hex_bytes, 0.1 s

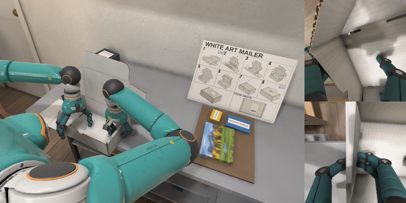R -101 672 545, 2 100 1, -94 1 33, 11, tips 0 -19 144, 12 11 144, -12 8 142. L -279 673 565, -4 97 -22, 73 18 66, 105, tips 0 61 146, 12 -60 146, -12 -60 147. Base. Camera 1503, 3 67 75, 100 -5 0

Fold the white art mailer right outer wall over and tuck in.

8067F7801800800800FFF80081E7FB8007D57FE8007D07F1800800800800800800157800800800800800800800800800800800800
